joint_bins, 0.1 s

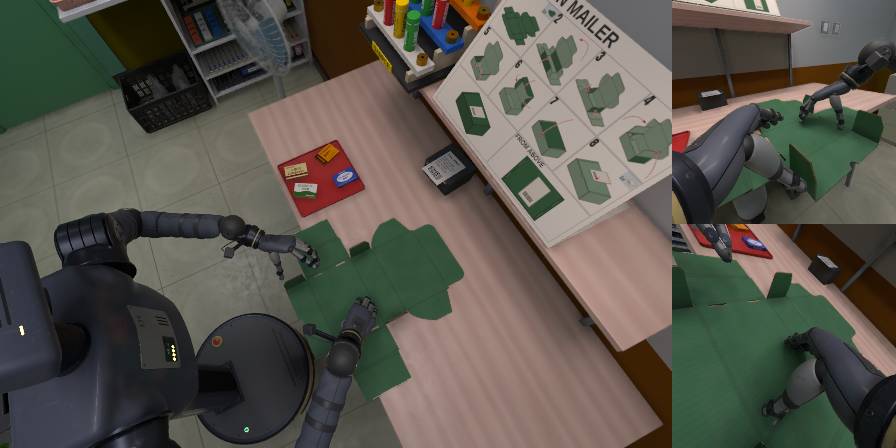R joints 20 30 -39 106 39 -60 11, 486 -81 866, -5 16 -99, 83 55 4, 96, tips 15 -12 122, 21 106 124, 4 106 125, -13 107 122, -28 104 102. L joints -14 38 -18 121 67 -26 -1, 406 100 926, 13 -70 -70, -88 24 -41, 96, tips 15 12 123, 21 -106 124, 4 -106 125, -13 -107 122, -28 -104 102. Torso joints 778. Base. Camera 444 -242 1926, 11 39 -91, 90 -44 -7

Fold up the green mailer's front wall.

128 128 128 128 128 128 128 233 128 128 128 128 128 128 128 128 128 128 128 128 128 128 128 110 112 132 139 94 129 127 255 128 128 128 128 128 128 128 128 128 128 128 128 128 128 128 128 128 128 128
